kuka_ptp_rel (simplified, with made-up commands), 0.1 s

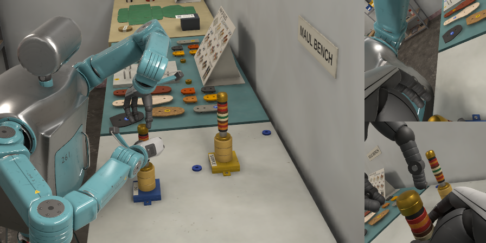R joints 88 47 -84 127 96 -22 56, 378 37 168, -54 74 -41, 81 59 0, 10, tips 16 30 124, 15 66 126, 6 44 75. L joints 133 5 -96 86 145 -115 -133, 376 44 248, 1 -1 -100, 80 -60 1, 52, tips 15 -11 124, 21 -78 126, 4 -76 125. Torso joints 192. Base. Camera 844 -1278 902, -23 87 -43, 97 23 -5

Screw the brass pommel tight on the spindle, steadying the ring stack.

R: PTP_REL {A1 0.24, A2 -0.28, A3 -0.29, A4 0.12, A5 -0.99, A6 0.20, A7 1.10}
R: GRIP(0.0)
L: PTP_REL {A1 0.68, A2 -0.06, A3 -0.42, A4 -0.16, A5 0.54, A6 0.03, A7 -0.40}
L: GRIP(52.1)
L: SET_thumb({thumb_x 0.7, thumb_y -4.9, thumb_z 0.4})
